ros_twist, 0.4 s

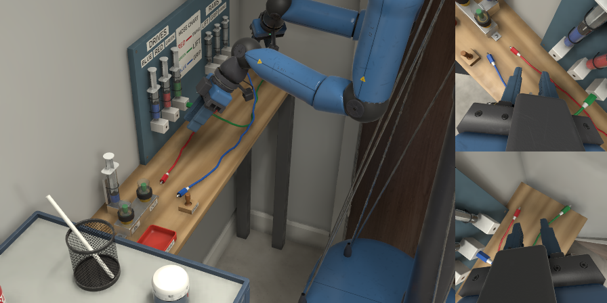R 534 -279 134, 41 -46 -78, -75 -66 0, 32. L 526 209 137, 50 37 -78, 60 -80 0, 32. Base. Camera -79 1339 976, 33 -74 -59, -91 -41 -1

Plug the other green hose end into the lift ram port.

right_twist: {linear: {x: -0.047, y: -0.141, z: -0.011}, angular: {x: -0.01, y: -0.01, z: -1.40}}
right_gripper: {position: 0.032}
left_twist: {linear: {x: -0.059, y: 0.186, z: -0.022}, angular: {x: 0.00, y: -0.01, z: 1.15}}
left_gripper: {position: 0.032}
cmd_vel: {linear: {x: 0.000, y: 0.000}, angular: {z: 0.000}}
